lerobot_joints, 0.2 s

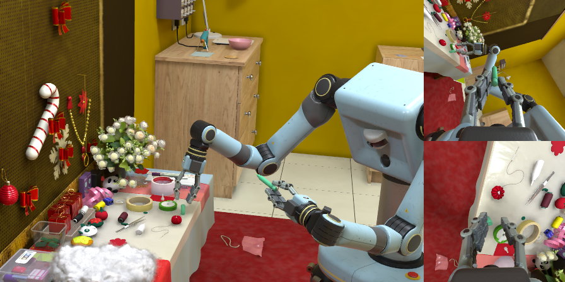R joints 50 27 101 28 -105 -60, 635 -387 65, 30 -1 -95, 86 -42 28, 29. L joints 46 -5 94 94 -89 5, 570 -17 218, -4 -99 16, -28 17 95, 14. Torso joints 10. Camera 1718 1274 883, -56 -78 -30, -82 57 4
{"right_j1.pos": 50.2, "right_j2.pos": 27.3, "right_j3.pos": 101.2, "right_j4.pos": 27.6, "right_j5.pos": -104.8, "right_j6.pos": -60.0, "right_grip.pos": 28, "left_j1.pos": 45.6, "left_j2.pos": -5.2, "left_j3.pos": 94.1, "left_j4.pos": 94.4, "left_j5.pos": -88.8, "left_j6.pos": 5.4, "left_grip.pos": 14, "t1.pos": 9.9}

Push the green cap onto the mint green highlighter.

{"right_j1.pos": 51.0, "right_j2.pos": 27.0, "right_j3.pos": 99.8, "right_j4.pos": 27.1, "right_j5.pos": -106.3, "right_j6.pos": -60.8, "right_grip.pos": 28, "left_j1.pos": 45.6, "left_j2.pos": -5.2, "left_j3.pos": 94.1, "left_j4.pos": 94.3, "left_j5.pos": -88.8, "left_j6.pos": 5.4, "left_grip.pos": 0, "t1.pos": 9.9}
